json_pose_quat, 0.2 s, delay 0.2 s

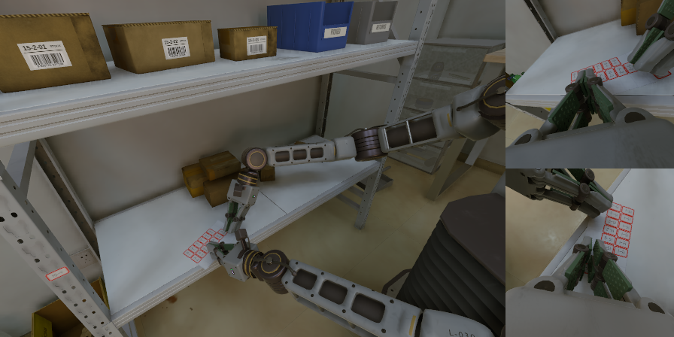R 676 -380 38, 40 44 -81, 74 -67 0, 6. L 734 -302 29, 67 -64 -37, -70 -72 -3, 0. Camera 662 156 607, -9 -83 -55, -99 13 -3
{"right": {"position": [0.676, -0.380, 0.038], "rotation": [0.127, -0.868, -0.387, -0.285], "gripper": 0.006}, "left": {"position": [0.734, -0.302, 0.029], "rotation": [0.200, 0.762, -0.320, 0.526], "gripper": 0.000}}

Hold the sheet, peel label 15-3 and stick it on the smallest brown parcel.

{"right": {"position": [0.669, -0.392, 0.049], "rotation": [0.128, -0.868, -0.387, -0.285], "gripper": 0.046}, "left": {"position": [0.734, -0.301, 0.023], "rotation": [0.198, 0.765, -0.320, 0.523]}}
